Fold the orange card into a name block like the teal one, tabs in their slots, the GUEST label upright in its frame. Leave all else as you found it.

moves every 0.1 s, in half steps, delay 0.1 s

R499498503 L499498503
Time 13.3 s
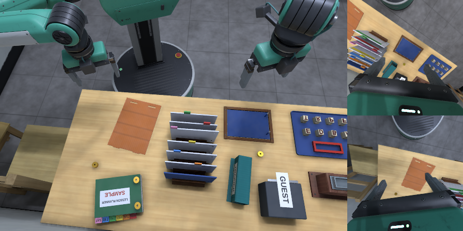C566 R441643347501600500596499527110e349601357 L561626331500600501596499527110e601583414

B499502494
B497506480
B494512463
R499498503 B491516450
B490518442
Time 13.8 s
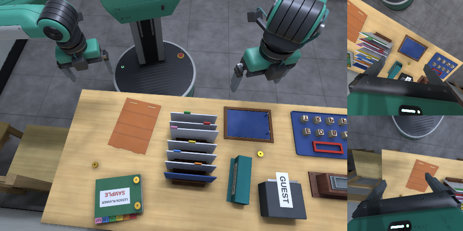C566 R432643353501600500599499517110e342601372 L551626325500600501599499517110e599583404

B491518442
B492516450
B494512463
B497506481
hold
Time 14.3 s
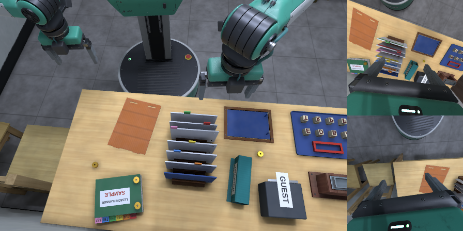C566 R420643365501600500600499501110e334601398 L533626319501600501600499501110e593583388

hold
hold
hold
hold
hold
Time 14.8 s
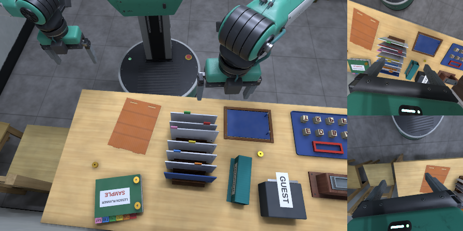C566 R420643365501600500600499501110e334601398 L533626318501600501600499501110e593583388

hold
R513508484500516500500 L487508509494502502495
R527520465501532502500 L469518518487504502483
R537528451501544502500 L450532526478506503500
R540530444500552500500 L435542532472508504487
R540530444498556501500e547498454 L425548538469510504500e507508503
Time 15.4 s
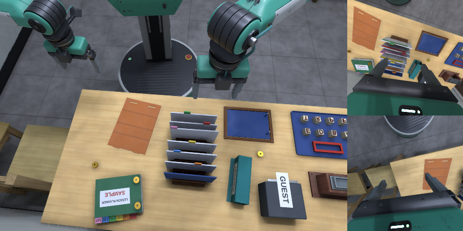C566 R426647356500600501597500475110e342601389 L524631322499599488600501498083e596585390

R540530444499556503500e550498457 L421550541467510505486e501506497
R538528446501556502500e549502458 L420552539466510506500e494510492
R539530447500556500500e548506461 L422556538467510505490e486512483
R539528447498554501500 L425560538470510506500e479514476
R539528447498554501500 L428564536470510506489
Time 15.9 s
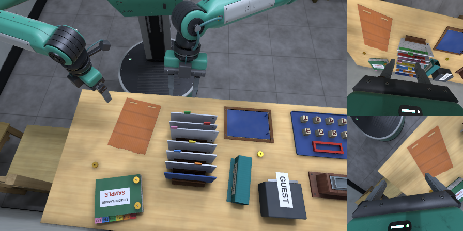C566 R437656340499600503570502429110e355601378 L503646332493591459599502488056e593587387

R539528447500556500500 L431566534472510504500
R537530447501556502500 L432568536472510504489
R538530446501556502500 L434570535472508504500
R541528446498554501500 L436570533472508504488
R542530443498554501500 L437564532473508503500e432554452
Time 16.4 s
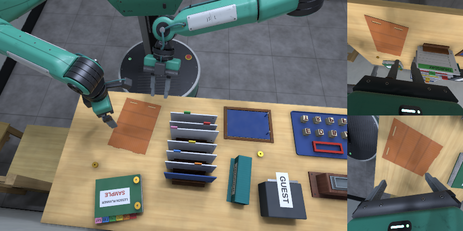C566 R448664325500600505524505403110e370605369 L484666342485576437598502478024e580598374

R542530443498554501500 L445556529476508504500e437552460
R535524452498544501500 L460542522482506502500e449544471
R525518466500532500500 L474526515489504502500e467530483
R513508484500518500500 L487510509
hold
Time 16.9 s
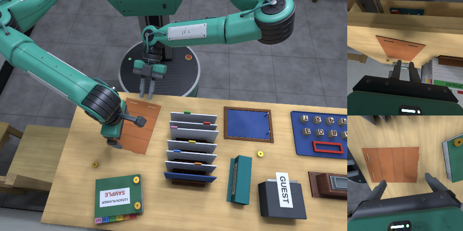C566 R457672312501600506484506402110e382608364 L473678348479565427596500473022e567607367

R501496502
hold
hold
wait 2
R499496503
hold
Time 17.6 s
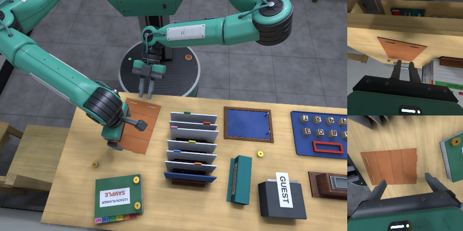C566 R457672312501600505483506402110e382608364 L473678348479565427596500473022e568607367

hold
hold
R499518506 L499522503
R500540507 L501546504
R501560509e502526496 L499552503e491538494
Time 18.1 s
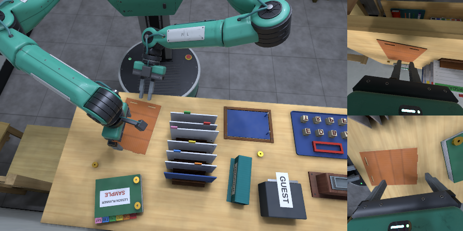C566 R457676313501600505483505402110e382610364 L473683348479565427596500473022e567612367

R499568510 L499544503e494530494
R498556508 L501534504e493526497
R500538507 L501526502
R501524504 L501520502
R502520503 L502522503500500500500
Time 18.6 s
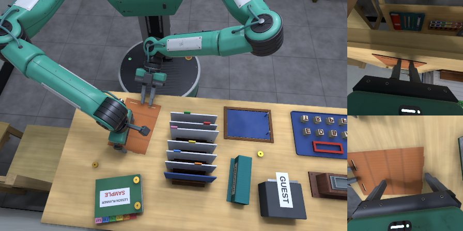C566 R457689314501600505483505402110e382616363 L473691348479563426596500473022e565617366

L501524502502500499500
hold
R499502498
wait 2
R502500506
R503498512501502497500
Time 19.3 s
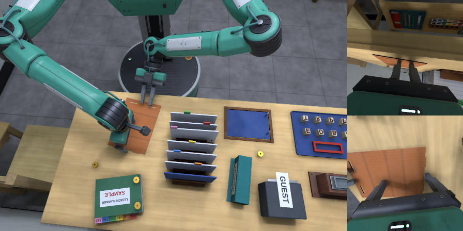C566 R457690315501600505483505402110e382617363 L472691348478562424596500472022e565618366

R505494511500502486500
R504488509500500471500 L504524502
R503486508499502467500
R503484508502504467500
R507478507512508471500
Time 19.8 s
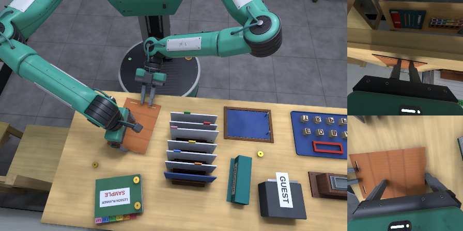C566 R457688315520598502481506402110e371621368 L472691348478562424596500472022e565618366

R510474508520512477500
R510470508524514479500
R511466509525514481500
R509464511525514483500
R510462515524510486500
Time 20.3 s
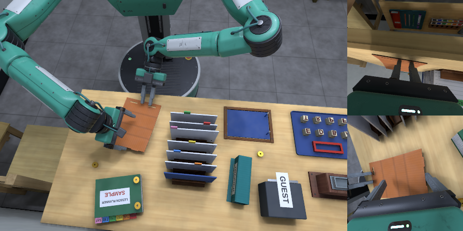C566 R459680316541590515473528408110e367625369 L472691348478562424596500472022e565618366

R513456527516504492500
R514454539506498498475
R517460547497494499500e486476504
R516476545492494503500e487480506
R510490529e492486506
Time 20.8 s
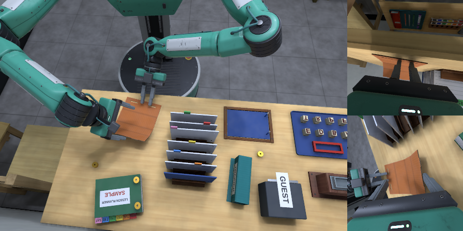C566 R461669322545588517472532409085e364619371 L472691348478562424596500472022e565618366

R505498511500498500500e500498500
R501500502
hold
hold
hold
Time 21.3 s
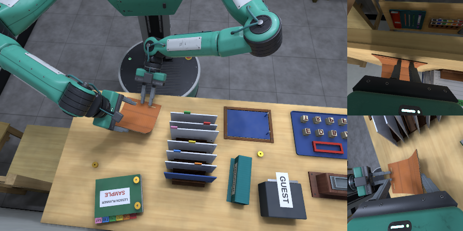C566 R462669325544588516473530409085e364619371 L472691348478562424596500472022e565618366

R502502506494500502500
R503504508486502504470
R499512503484502506500
R497520492484500506460
R496518483488498503460
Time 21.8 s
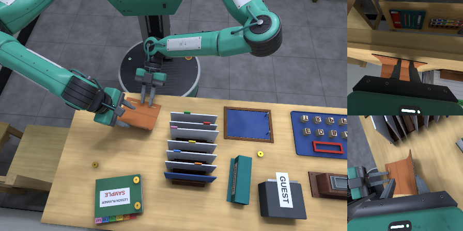C566 R461671324541591506471519406035e362618372 L472691348478562424596500472022e565618366

R495510482494498502465
R498506489498500501500
hold
hold
R503498508488500503500
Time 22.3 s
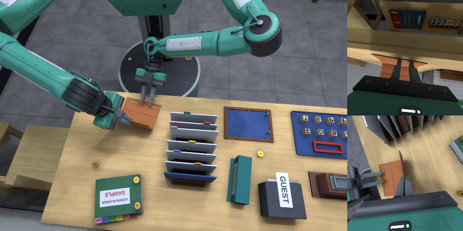C566 R461672321540591503472515405002e362618372 L472691348478562424596500472022e565618366

R506496516477500508500
R506496520471500510500
R505498518469500511500
R504502514469500511500
R503502512469500511500e501476502
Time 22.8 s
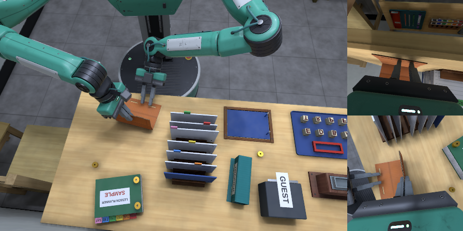C566 R462672325533592477471487405002e359612374 L472691348478562424596500472022e565618366

R503504508468500509500e503480501
R502504503466500511500
R498508494466500511500
R496512483466500511500
R493522476466500511500
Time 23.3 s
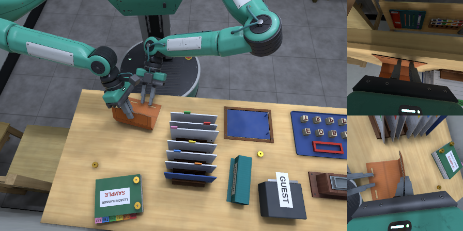C566 R462674325524583450474456414002e360610373 L472691348478562424596500472022e565618366

R492530474466500511500
R494536477471500510500
R497534485478500507500e513526491
R500506500486500504500e507504496
R504472514
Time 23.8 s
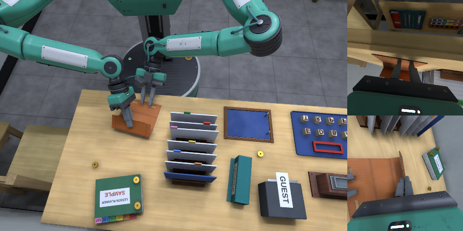C566 R460680321518570431477435428002e363615372 L472691348478562424596500472022e565618366

R508450523503500501500
R510444529504500499500
R512444535506500498500
R514450543506500498500e502462503
R517462547500500500500
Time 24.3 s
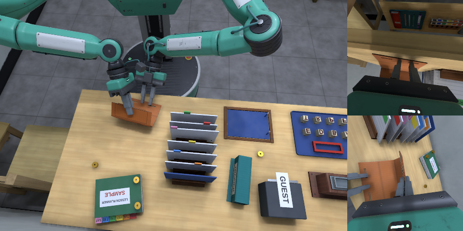C566 R463666330519573434477438425002e363606373 L472690348478562424596500472022e565618366

R514476543497500502500
R507496522509500499500
R501512497524500493513
R497518485532500491500
R493516483535500491517
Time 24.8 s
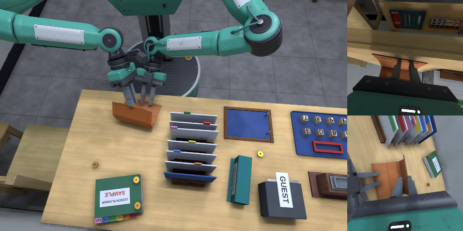C566 R464665333522579443475448418015e362606373 L472691348478561424596500472022e565618366

R488510482535502496500
R478502478534504501519
R469490475532506508500
R459480475531508513516
R457476478531506518500e515472497
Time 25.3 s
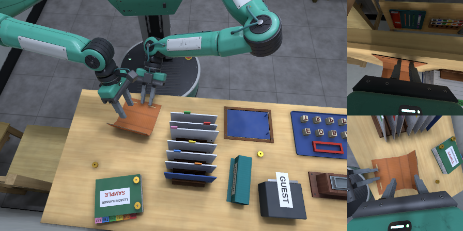C566 R457664328517594469472475407067e361604374 L472691348478562424596500472022e565618366

R457478483529506519510
R457482490530504516500
R459486496531502513500 L504524502
R464490500529502512500 L506522506
R472492502524502510500 L509522506508502497500
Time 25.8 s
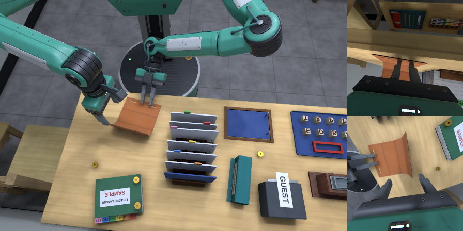C566 R447660325505600495472496404077e364600373 L472691348478562424596500472022e565618366

R485494503513502506500 L508520504
R496498501 L505520504
hold
hold
R501500502
hold
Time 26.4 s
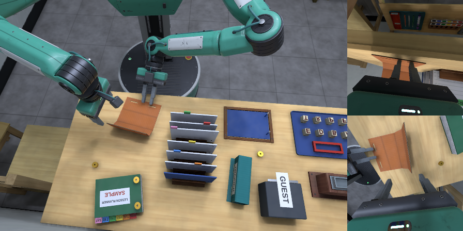C566 R444659325501600503471504404077e365600373 L473691349478562425596500471022e566618366

hold
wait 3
R501502497
hold
hold
hold
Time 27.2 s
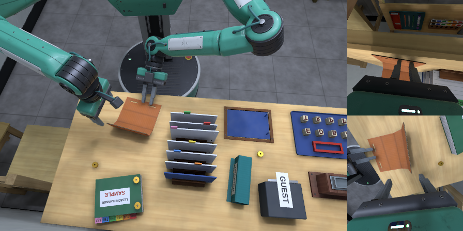C566 R444659325501600503471503405077e365600372 L473691349478562425596500471022e566618366

R518508488501500487487 L501508502
R537516473502502470467 L501498502e500488500
R550524464504504459500 L498498497
R557526462505506453491 L496500493
R549532472503506462500 L499508496500502500500
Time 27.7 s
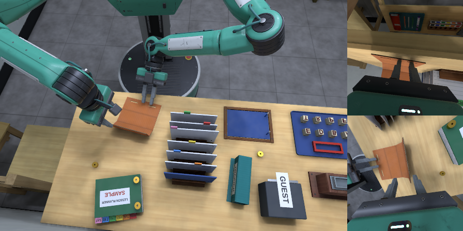C566 R452663318524597505470513405036e365610371 L473691348478564426596500472022e566616366

R533538485501504473500 L503516501
R519544497500502486500 L506526501
R509548506 L506532501
R506546508 L506534501
R502538506500500500464
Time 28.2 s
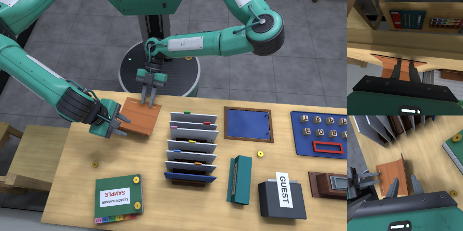C566 R459674316541591506471519406036e365620370 L473691348477561424596500471022e567618366

R501522502
hold
hold
hold
R501500502502500499500
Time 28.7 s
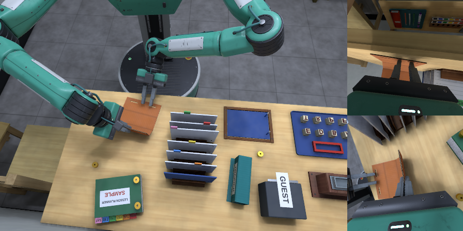C566 R459678317541591505471518406002e364622371 L473691348477561424596500471022e567619366

R501498502500500500500
R503494508488500503500
R506488516476500507500
R506486520470500508500e487462509
R507486522468500509500e487462509 Le496508501
R508484523468500509500
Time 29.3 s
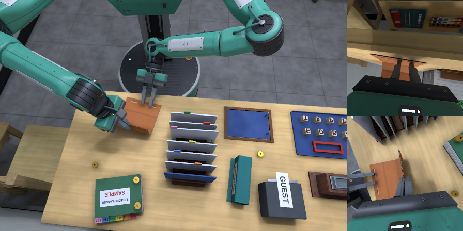C566 R460676319535593487470498404002e361615373 L473691348477561424596500471022e567618366

R509482528470500508500
R511478531472500509500
R512472533474498508500
R512474533472498509500
R512478535471500510500
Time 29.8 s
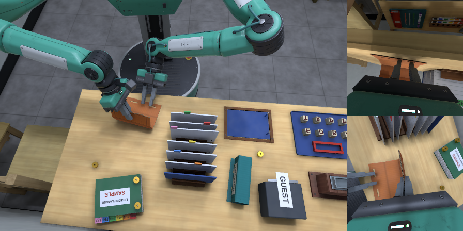C566 R462671327527588460472468410002e360607374 L473691348477561424596500471022e567618366

R514480539468500509500
R514480539468500509500e519478492
R515478540476498507500
R516478538484498506500
R511486524492500503500
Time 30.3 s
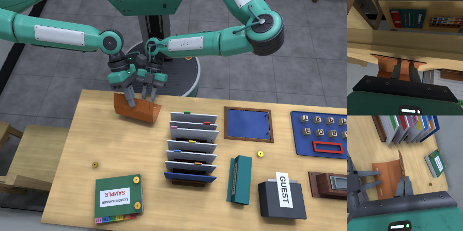C566 R465665337520575437476442422002e365603372 L473691348477561424596500471022e567618366

R506494508
R503498501500500500500
hold
hold
R501504490511500498500
R496510479523500494514
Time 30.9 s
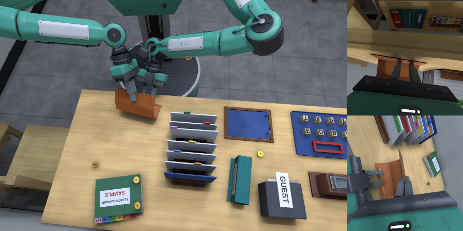C566 R465664338519574436476440423002e365603372 L473691348477561424596500471022e567618366

R493514471530500492500
R491514468533500492521
R481506467532502498500
R472494468531504503519e496486505
R464484471528506510500
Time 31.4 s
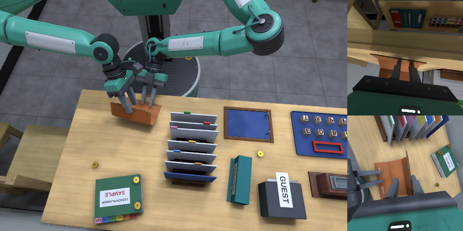C566 R462667330523588459473466410046e361603374 L473691348477561424596500471022e567618366

R459478475527506515516
R458478480528506517500
R458480485528506517506
R460486491530504516500
R462488497531502513500
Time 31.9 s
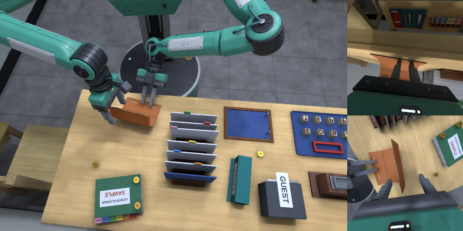C566 R452662325510598481472485405076e363599374 L473691348477561424596500471022e567618366

R467490501527502511500 L504528507511498498500
R474492501520500508500 L503522512
R486496500513500506500 L504520509508498497500
hold
hold
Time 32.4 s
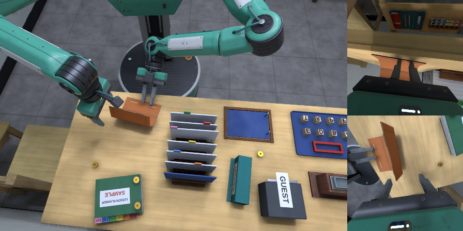C566 R444659325501600504472504404076e366599373 L473691349478562425596500472022e566618366

hold
hold
R494508484506502498500 L502520503506500498538
R488518467514502496500 L503520505506502498500
R489536466518500495500
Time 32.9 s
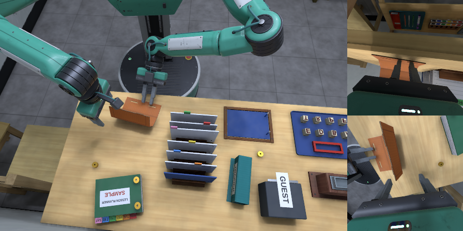C566 R443660323502600507471507405076e367601371 L473691349478562425596500472034e566618366

R493548476518500495500
R497552488518500495500
R500546500514502496500
R506530520509500496500e502516496
R511512538506500498500
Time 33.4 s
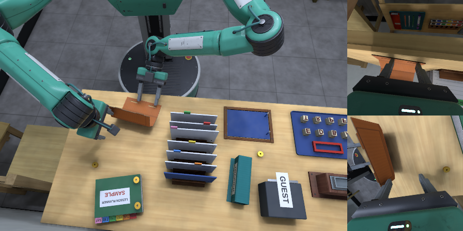C566 R442672319507597523471524407076e370609368 L473691349477562425596500471060e567618366

R515506548506500498500
R516510549508500497500
R514520546514500496500
R512532540520500494500
R510540529520500494500
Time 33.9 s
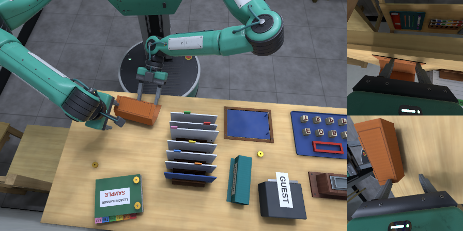C566 R446676331510594532473534410076e368613369 L473691349477562425596500471060e566618366

R509540525520500494500
R511530531517500496500
R513518542511500498496
R513502544498500501500
R511490538488500503477e484480508
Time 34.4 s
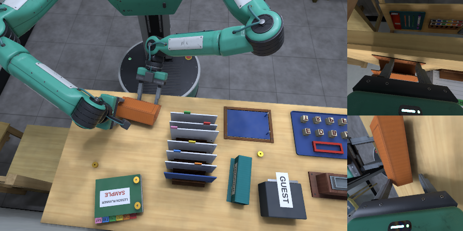C566 R449683340514588545474548416072e367619369 L473691349477562425596500471060e566618366

R509488525480500506500e490468507
R508496519477500506500
R505498511483498504500
hold
hold
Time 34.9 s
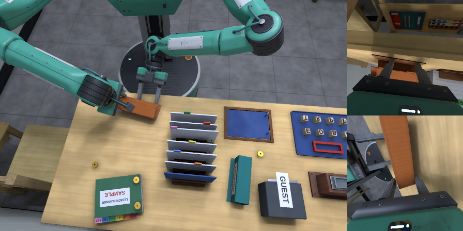C566 R450681345510595531472532409052e364612371 L473691349477562425596500471060e567618366

hold
R503504508491500504497 L505520504
R506508516481500508500 L504520507506502498500
R508512519475500509497 L504520507
R507516517472500509500
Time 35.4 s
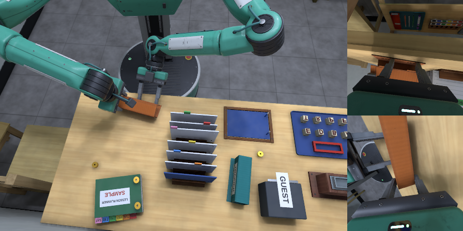C566 R451681347507598521471522407049e364610372 L473691350477562425595500470060e567618366

R504520514472500509497 L504520502
R505526511474500508500
R503534508484500506500
R502536506495500503497
R501536504
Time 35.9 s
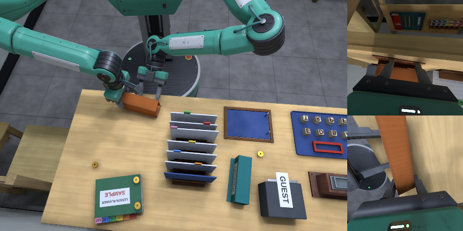C566 R451686349500600499469500405046e365608371 L474691350476562426595500470060e567618366

R501534504502498499497
R501524504
R502514506503498501497
R502510506
hold
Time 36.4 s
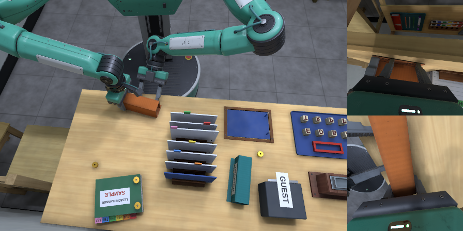C566 R451690349501600498469498405044e365610371 L474691350476563426595500470060e568618367

hold
R502516506
R502522506 L503514501503500498497
R502522506 L504494507502502499500e506486501
R502524506 L507466510497506499497e513468506
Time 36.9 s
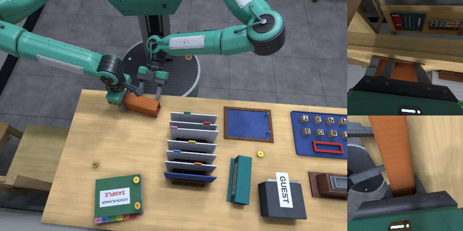C566 R451691349501600498469498405044e365610371 L474691351476563426595500469057e568617367

Re508508494 L507428517492510503500e523450513
L506412520491512504497e531444518
L503426501492512503500
L499452477496510501497
L495474457497508499500
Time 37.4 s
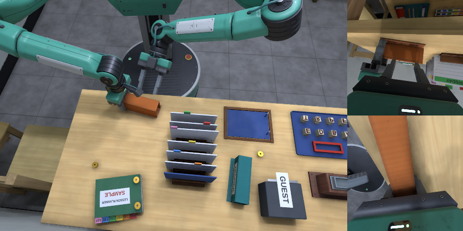C566 R451691349501600499469499405044e365609371 L475673351467558425592500460049e575605371

L493490450500506500497e513486508
L497508466500504500500e507500503
L499520488500502500497e499516498
L502526499e495524496
L500524500500500500497e497520495
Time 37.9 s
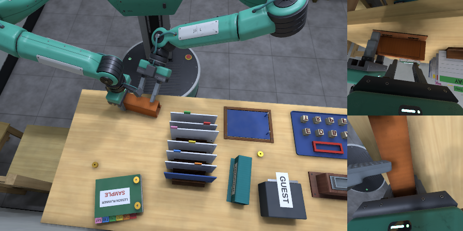C566 R451691349501600499470499405044e365609371 L474675344465558426590500457043e577606371

L500522500e499518496
L502528503500500500497e497518495
L504528502e495514496
L504526502505500497497e493510497
Le496506498
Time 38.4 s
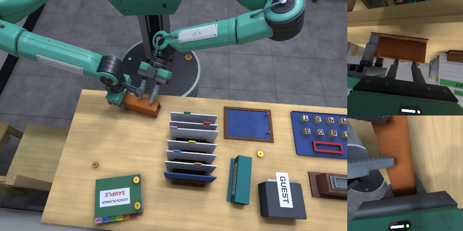C566 R451691349501600499470499405044e365609371 L474677344464555424590500457034e577608371

L502522503508500497497
hold
L503522501505500497497
L503522501
L502522503506498498497
